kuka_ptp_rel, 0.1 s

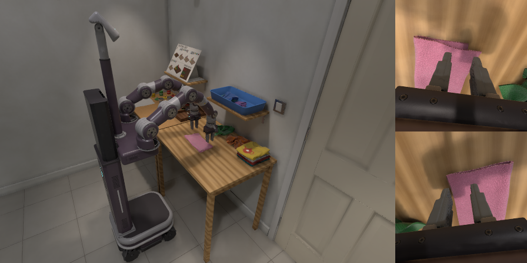R joints -6 61 -6 84 3 40 -87, 553 -128 75, 0 4 -100, -100 -1 0, 32. L joints -10 56 7 72 3 44 -83, 558 96 75, -1 -4 -100, 100 0 -1, 32. Torso joints 679. Base. Camera -288 -1237 951, 48 72 -50, 84 -54 2

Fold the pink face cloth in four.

R: PTP_REL {A1 0.19, A2 -0.21, A3 0.04, A4 0.18, A5 0.01, A6 -0.03, A7 0.80}
L: PTP_REL {A1 -0.10, A2 0.07, A3 -0.04, A4 -0.12, A5 0.00, A6 0.02, A7 1.62}
